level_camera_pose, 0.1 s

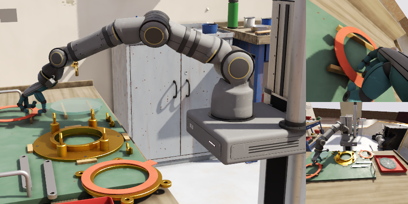R -394 442 1361, 0 100 0, -98 0 19, 20, tips 13 17 90, 14 62 91, 5 36 62. Base. Camera 476, 0 29 96, 100 1 0
R401611590500600500402500519020t500500500i500500500m500500500 B500500500

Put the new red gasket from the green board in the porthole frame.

R401612590500600500402500519020m500500499
